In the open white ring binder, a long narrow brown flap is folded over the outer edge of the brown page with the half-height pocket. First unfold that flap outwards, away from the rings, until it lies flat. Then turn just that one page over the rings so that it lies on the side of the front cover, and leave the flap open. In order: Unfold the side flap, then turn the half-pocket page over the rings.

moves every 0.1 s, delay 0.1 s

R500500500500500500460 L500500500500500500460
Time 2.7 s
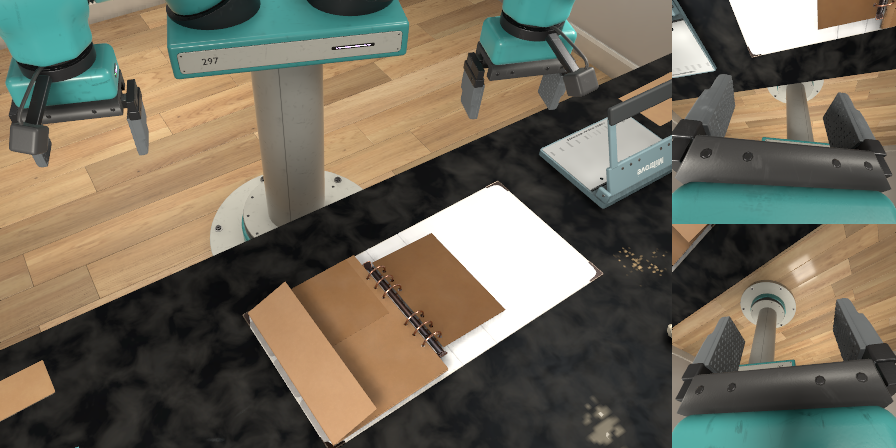C550 R436616372500600500402500483094 L558624403500600500402500482094

R508503498499499500460 L496502503500499500460
R519509496498497501460 L491504508499497501460
R531515494497495502460 L485506512498494501460
R540519492496494503460 L480509516498492502460
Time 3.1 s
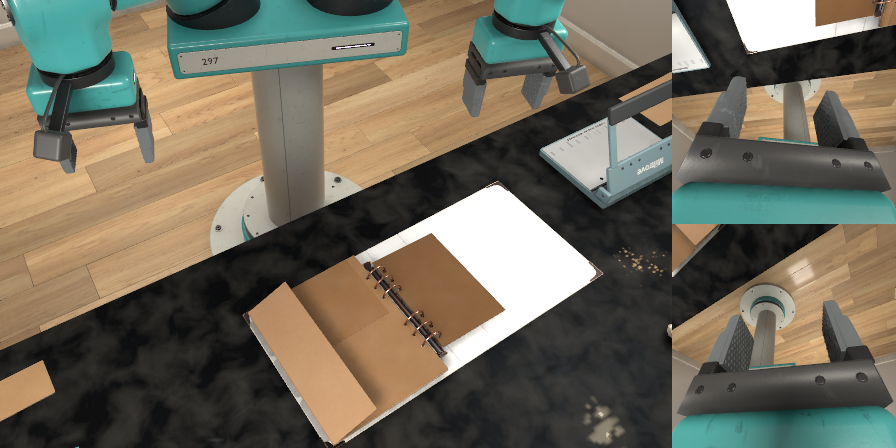C550 R444620371499600498402498479064 L554625406499600498403498477062

R545522490495493503460 L478512518498492502460
R546523490495492503460 L479514517498492502460
R546525490495492503460 L479517517498492502460
R544524490495493503463 L481518515498492502465
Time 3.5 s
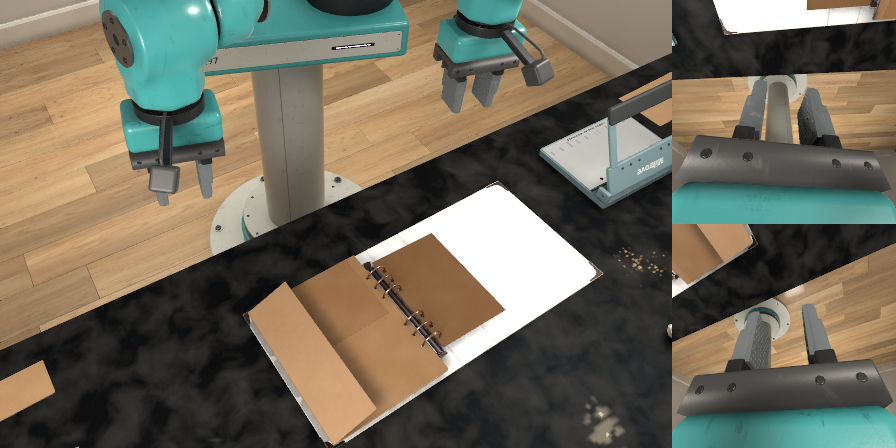C550 R464630366494599490406491468028 L544632414496600495407495465026

R544526490495493503500 L483520514499492502500
R544528491495493502500 L485524513498492502500
R543530491495493502500 L487527510498491503500
R541531491495492503500 L491528507498491503500
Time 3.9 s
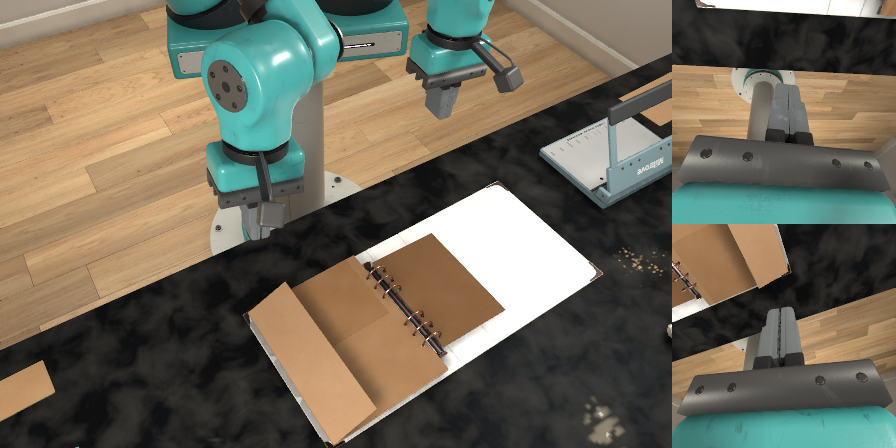C550 R483643362491598482410485459000 L538642419494599492412491453000

R537534491495492503500 L495526504498493502500
R533538492495493503500 L497521503499495501500
R525537494496494502500 L498514501499496501500
R515533496496495502500
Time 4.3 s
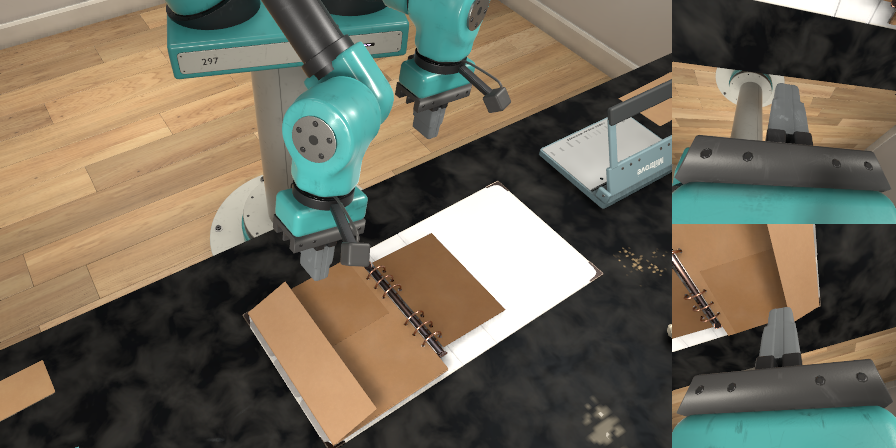C550 R498659359489596475416478450000 L536651420493599489417488445000

R506523498497496501500
R502510500
hold
hold
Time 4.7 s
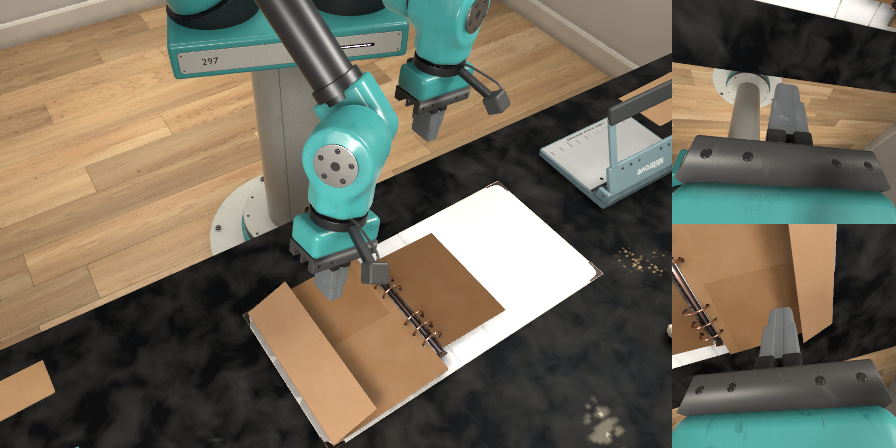C550 R500665358489595472418476448000 L536652420493599489417488445000

R499503499
R497517498
R496530497
R493531496
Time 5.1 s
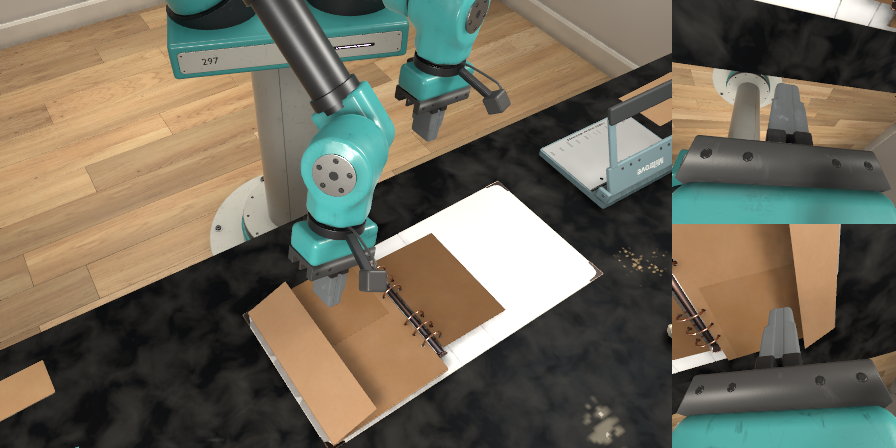C550 R499670358489596472418476448000 L536651420493599489417488445000

R491521494
R490505494502500497500
R489488493503500495511
R489480493505500492500
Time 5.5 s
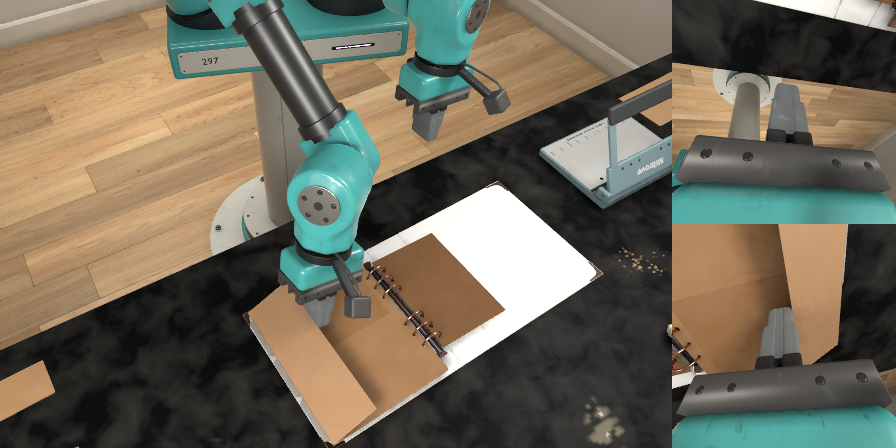C550 R494674355493596475417480448002 L536651420493599489417488445000

R489482493507500490523
R484484490508500488500
R478487486509500487519 L499501499
R478495486510500487500 L491503492501500500500
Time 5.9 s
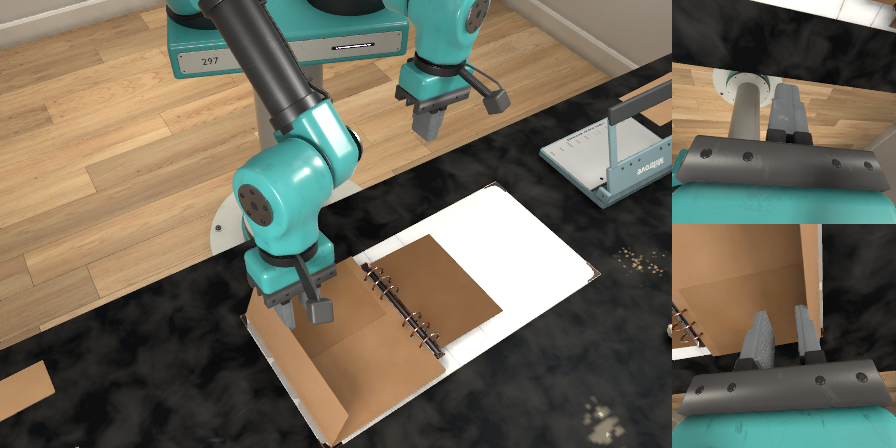C550 R487667350510598486415501447034 L536652420493599489417488445000

R482502488510500486511 L481505484502501501500
R484510490510500485500 L470508476503501501500
R488514492509500486500 L466510472503500501500
R492516495509500486500 L463511469503500501500
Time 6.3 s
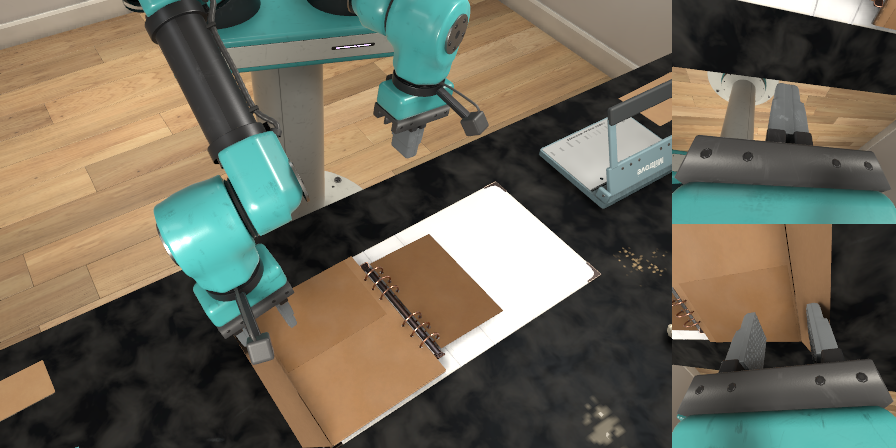C550 R480671346532595500418527449044 L524655410491599493417489445000

R497515498509500486500 L463512469503501502500
R500512500509500486500 L463514470503501502500
R502507501508500487500 L464515470503500502500
R500503500507500490500 L465517471502500501500
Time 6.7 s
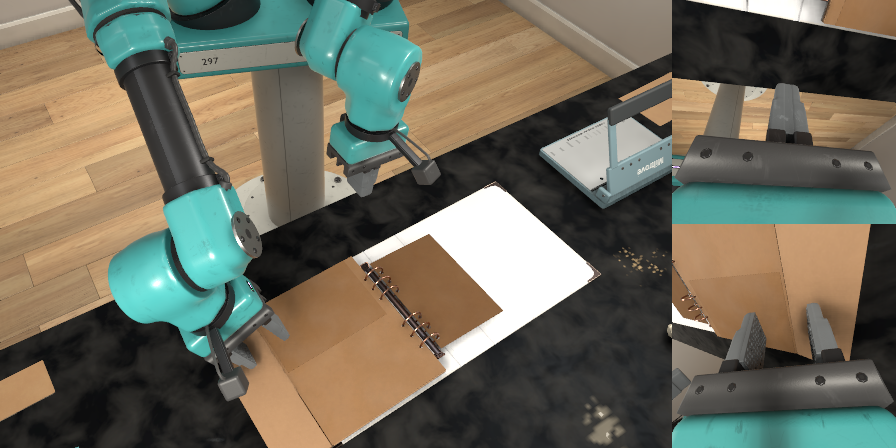C550 R479676345549587510426547453045 L509660399489599497417489446000

R500501500506500492500 L467521473502501501500
R503496502503500495500 L475523479502501502500
R506493505 L485521487502500501500
R505494504 L493513494
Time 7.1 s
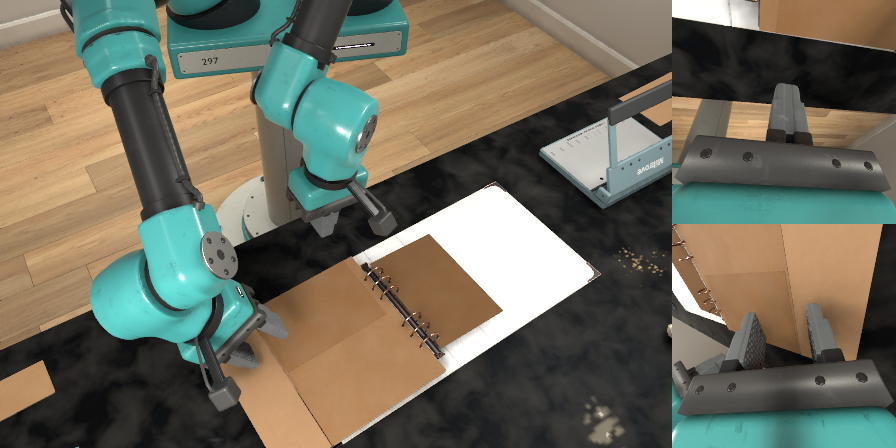C550 R481675346557581515431557456045 L496670388487599502417490446000

L498505499
hold
hold
R500501498 L501513494
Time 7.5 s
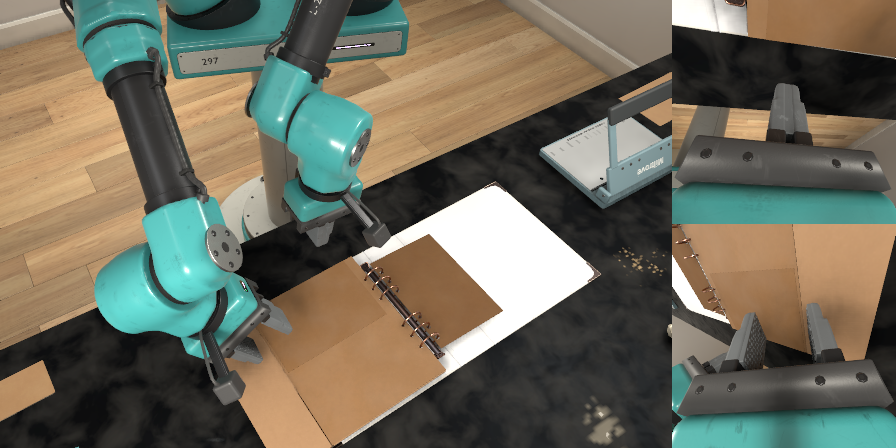C550 R481674347557581515431557456045 L496671387487599502417490446000

R499503497 L502525489
R500503499 L504525488
R501501501 L505516490
R502501501 L505509492
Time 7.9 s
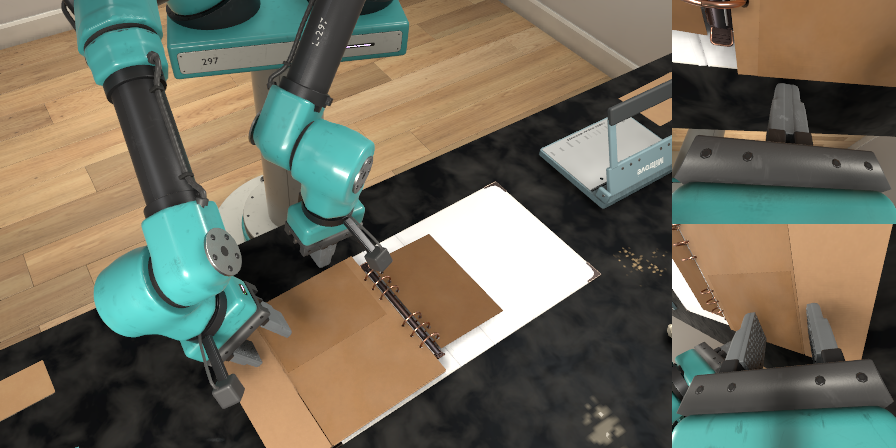C550 R481675346557581515431557456045 L497680383487599502417490446000

R502501501 L503501495
R504501502 L503495496
R506500502 L503492496
R512499503 L503491496
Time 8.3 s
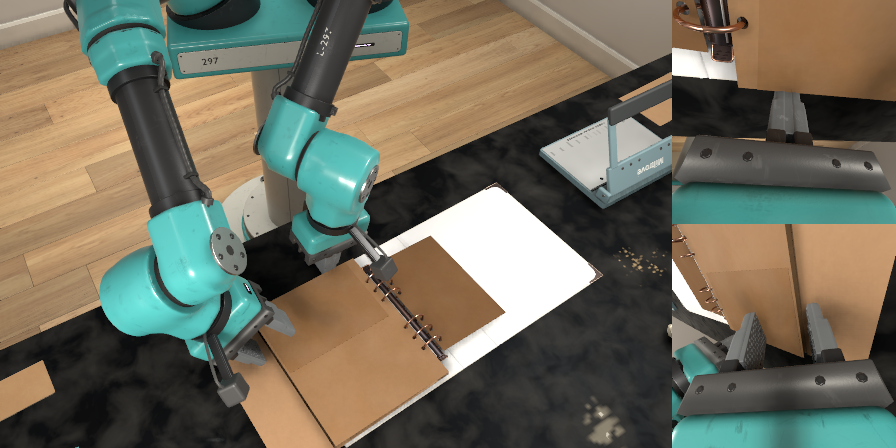C550 R483675347557581515431557456045 L499680381487599502417490446000

R516499504 L503492497
R513496503 L503493498
R508492500 L502493500
R504489499499500502500 L500488512499500500500
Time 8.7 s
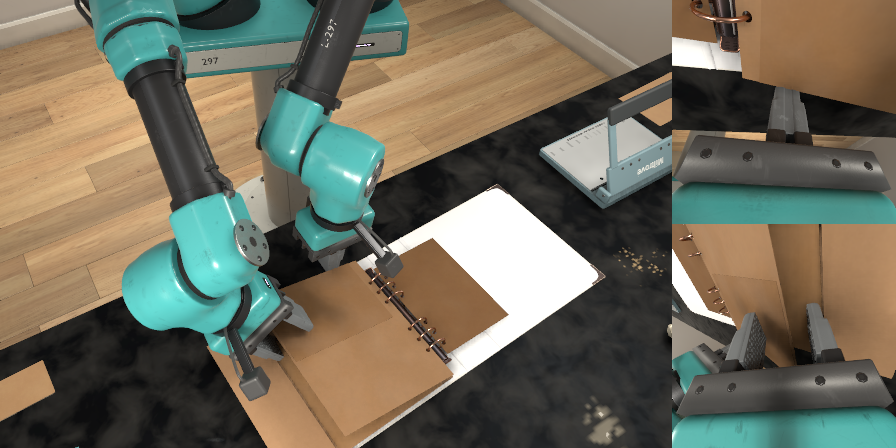C550 R488673348557581515431557456045 L500676380487599502417490446000

R502487500498500503495 L499482525498500500500
R503484501497500504500 L506478535496499500500
R504481502496500506492 L516478541495499501500
R506480503496500506500 L524479542496500501500
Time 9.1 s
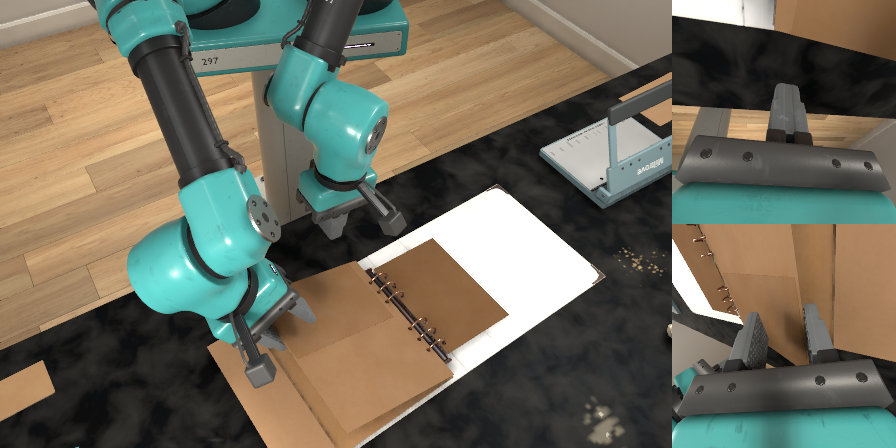C550 R489668348553584513428552454036 L502669392487599497417487445000

R504483503497500505500 L526483538497500501500
R503490502 L517490524
hold
L500501501
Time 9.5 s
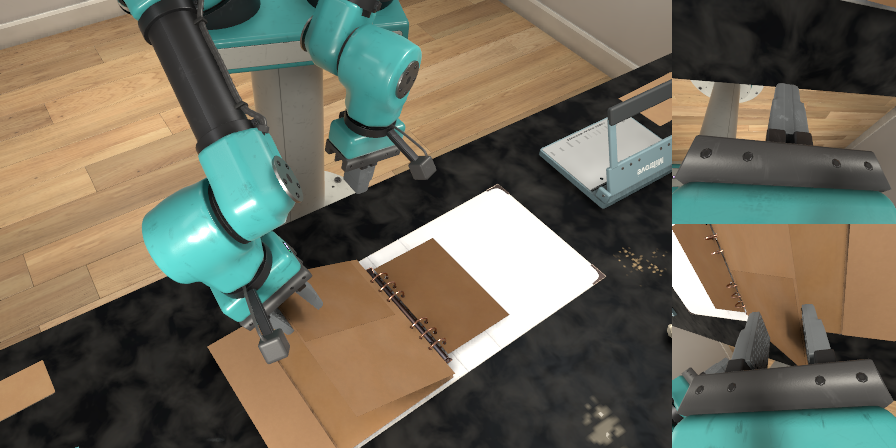C550 R491662349547587510425546453036 L510663405486599493417484446000

hold
R501499501499500501494 L503499502500500500540
R505491503498499503500 L515492512500500499540
R510482505496498505491 L529485523500500499540
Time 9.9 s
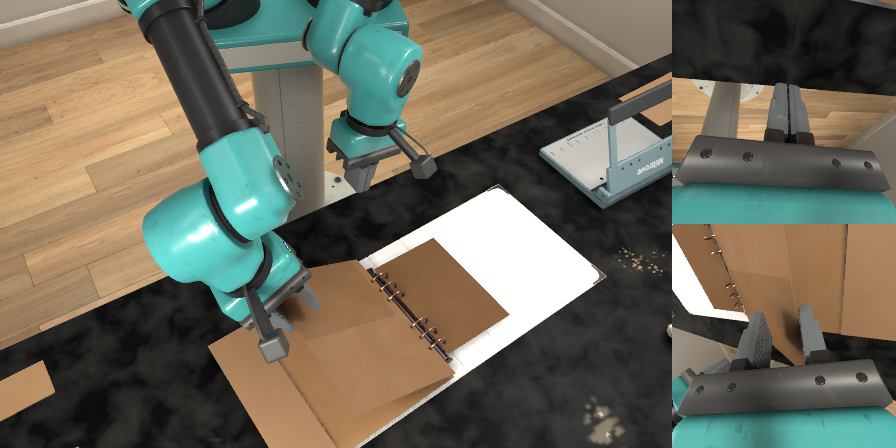C550 R491661349546588509425545452030 L512662406486599493417484446005

R515475508494499507500 L536482528500499500540
R518473512493500508494 L537482529500499500540
R523473515492501509500 L536483530500500499540
R526475518492501510500 L536484530501500499540
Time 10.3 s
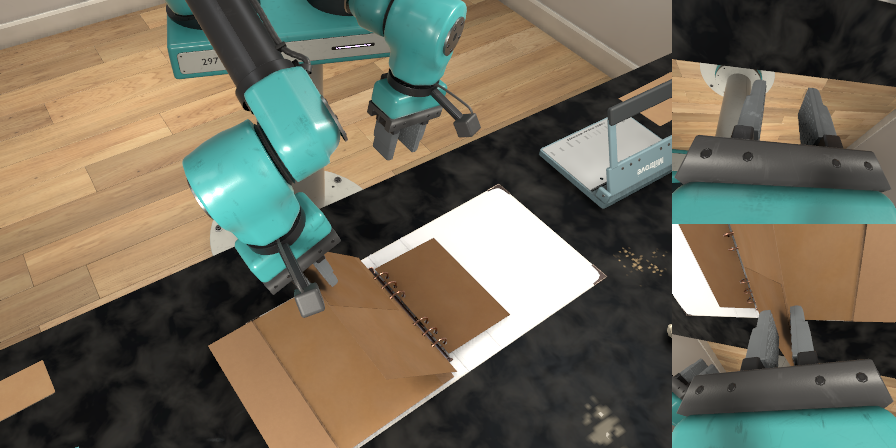C550 R500649354535594500420529447016 L529654420487599492418485445045

R531478521491500510500 L537484530501500499540
R533482522491500510500 L536485529500500499540
R535487524491500510500 L537485530
R536491524491500511497 L537485530501499500500
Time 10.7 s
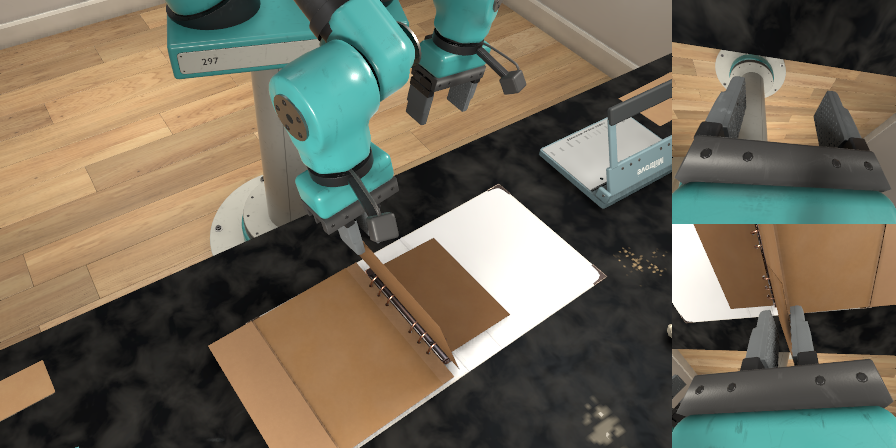C550 R512641362521597489417512445016 L543648432488599492418486445077

R535498523491500510500 L537485530501499499500
R535503523491500509500 L537486530
R534509523492500509500 L537487530
R535513524492500510506 L538487530
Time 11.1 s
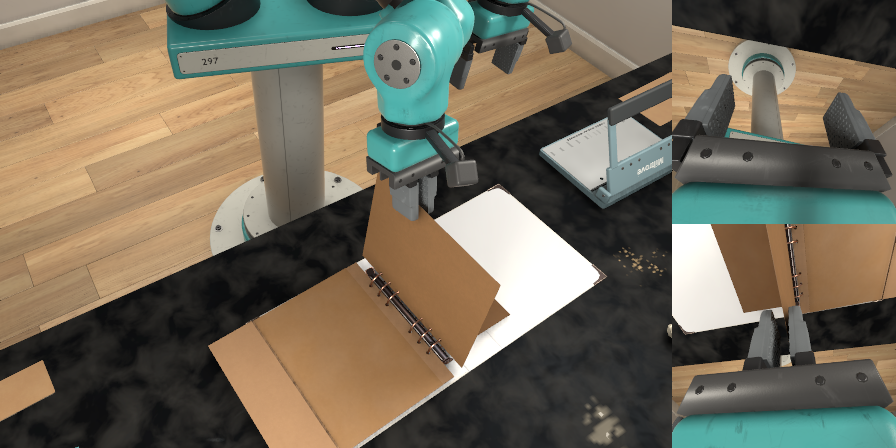C550 R530642374505597474417489445013 L562640447488599493418486445094

R533518523492500510500 L537488530
R531523521492500509509 L537488530501499499500
R528527518492500509500 L537488530
R525531516492500510507 L537489529
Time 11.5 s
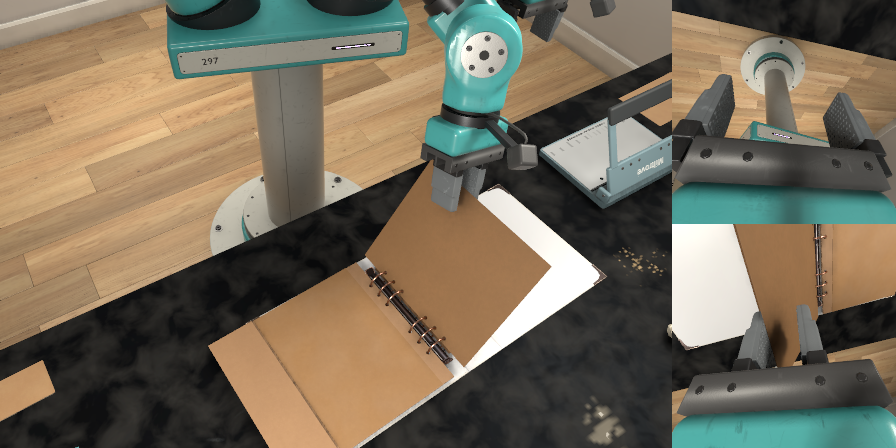C550 R544651383490592463420470447027 L579635460489599493418487444094

R521533513493500509500 L531492524500500499500
R518534511494500509504 L524494519
R513534509494500509500 L513496511
R510532507494500508500
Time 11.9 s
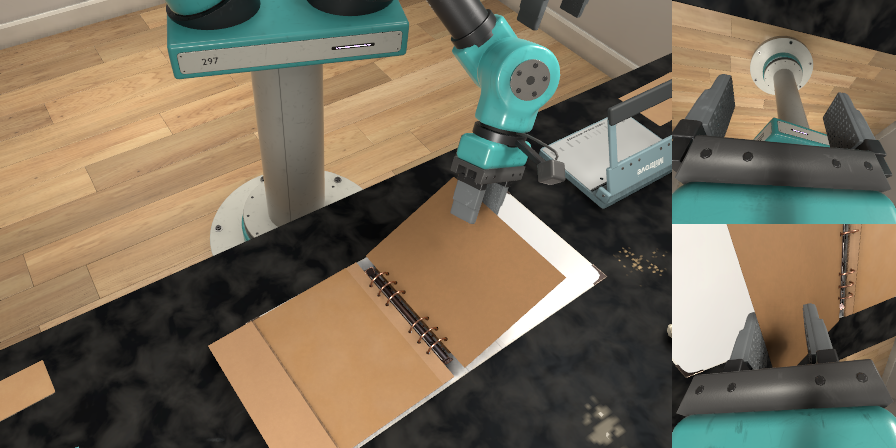C550 R552666388477586454426454451038 L589632469490599493418487444094

R508528505496500506500
R507523504497499504500
R504515503
R504510503
